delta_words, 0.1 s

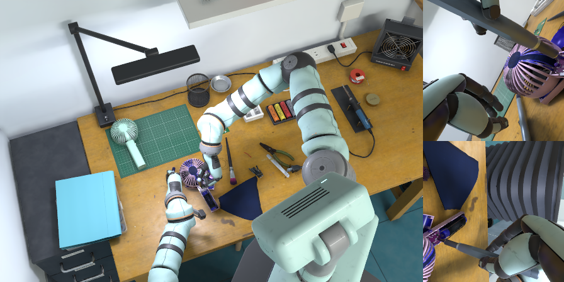R -27 1339 588, -56 80 -23, 58 17 -80, 1, tips 13 30 104, 13 50 106, 6 38 53. L -126 1406 616, -28 88 38, 5 41 -91, 9, tips 12 -29 104, 17 -50 105, 4 -50 105. Camera 1460, 0 88 48, 100 0 0

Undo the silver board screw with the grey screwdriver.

R left 1 down 2 away 2 ccw 10 tipright 2 close 1t503513495i503485494m500500501 L right 0 close 1t500500500i501500501m500500500
